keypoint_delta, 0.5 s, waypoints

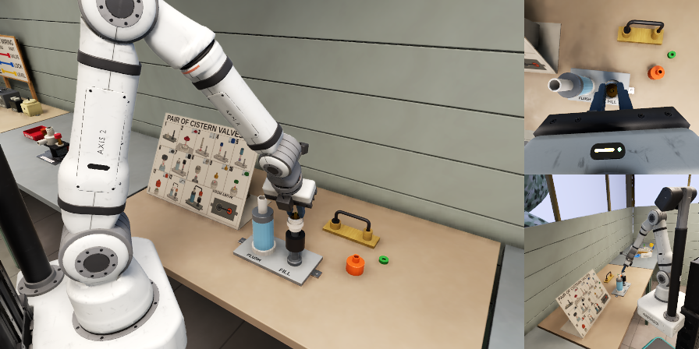R 68 504 730, 19 89 42, 91 0 -41, 20. Base. Camera 679, -1 48 88, 100 3 0

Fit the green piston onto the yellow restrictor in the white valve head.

R506482498477498512519499493 B500500500
